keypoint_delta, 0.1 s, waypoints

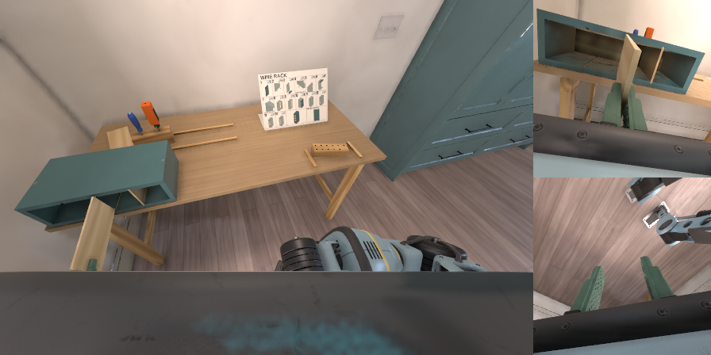R 62 547 84, -1 100 -1, -43 -1 -90, 50. L -555 602 150, -26 -11 96, 96 0 27, 5. Base. Head 0 50. Camera 652, 0 77 64, 100 0 0

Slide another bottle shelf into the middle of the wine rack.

R499500498501499503501500503 L503506503494502498503502500 B500500500 E502501
